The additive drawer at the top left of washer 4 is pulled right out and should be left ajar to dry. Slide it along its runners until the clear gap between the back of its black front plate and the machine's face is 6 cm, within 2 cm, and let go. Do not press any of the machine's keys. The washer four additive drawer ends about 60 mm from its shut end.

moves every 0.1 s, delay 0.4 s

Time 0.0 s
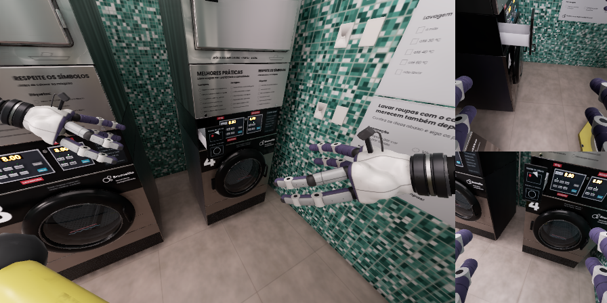C531 R566580347445549567572488568202t529383735i529616735m471616735r471384735e677628248 L386574387573557538549496413202t529617735i529383734m471383734r471617734e299609275

hold
L506502500501501502500
L516504499502504504500
L528508499503507507500
L538511499504509510500
L545512499505510512500
L550513498505511512500
L550514498505511512500
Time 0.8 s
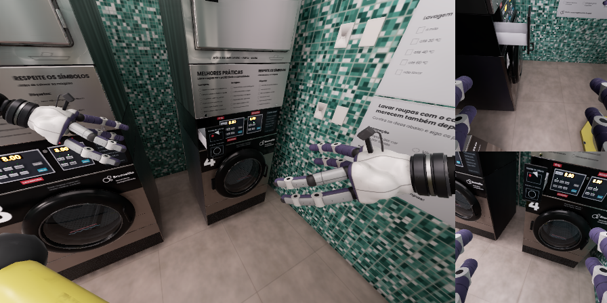C531 R566580347445549567572488568202t529383735i529616735m471616735r471384735e677627248 L390575387572559536545499411202t529617735i529383734m471383734r471617734e299607276

L547513499505510511500
L543511499505510509500
L540511499505509508500
L538511500505508508500
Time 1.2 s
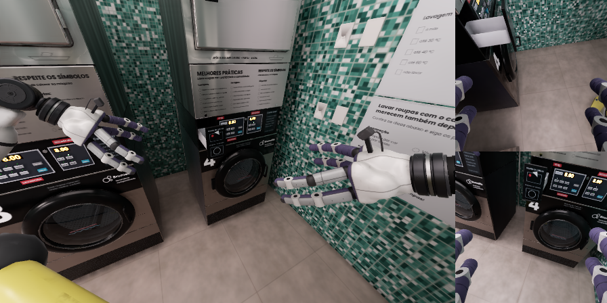C531 R566580347445550567572488568202t529383735i529616735m471616735r471384735e677627248 L409581386565570529530512405202t529617735i529383734m471383734r471617734e296591281

L539510500505508508500
L538510501504508508500
L538511501504509508500
L541512502505509508500e532446524
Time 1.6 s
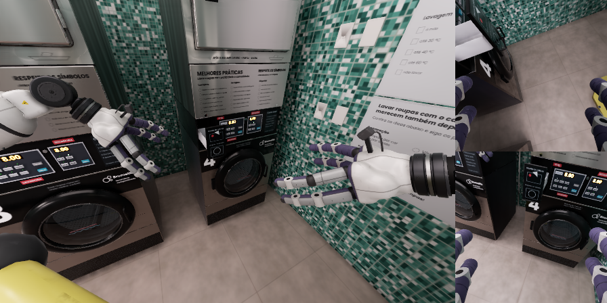C531 R566580347445550567572488568202t529383735i529616735m471616735r471384735e677627248 L427587386557578525514521403202t529617735i529383734m471383734r471617735e296561286

L544512502505509508500
L546514503505509509500
L547514505505510509500
L548514506505510509500
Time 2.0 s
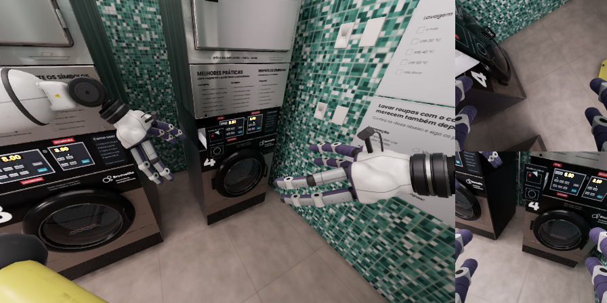C531 R566580347445550567572488568202t529383735i529616735m471616735r471384735e677627248 L442592386549584523498527404202t529617735i529383734m471383734r471617735e306529294

L550515510505510510500
L551516513506511510500
L545516517505510509500e558484534
L535514521505508507500e543504535
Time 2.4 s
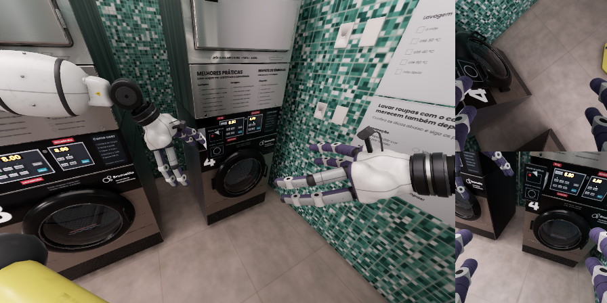C531 R566580347445550567572488568202t529383735i529616735m471616735r471384735e677627248 L461598388539589522481531407202t529617735i529383734m471383734r471617735e326506307

L521509525504506505500e523516529
L509505524503505503500e512515519
L501502519502503501500e504508509
L498500512502501500500e500503503
